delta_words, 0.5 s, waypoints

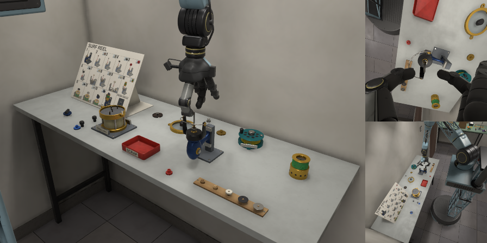R 36 416 939, 0 100 0, 43 0 90, 50, tips 0 -37 161, 30 124 158, 0 36 164, -30 123 159. Base. Camera 619, 0 44 90, 100 0 0

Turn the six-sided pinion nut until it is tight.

R right 4 up 7 away 7 cw 4 open 41t500477515i500501499m500522514r500502498 B501500500
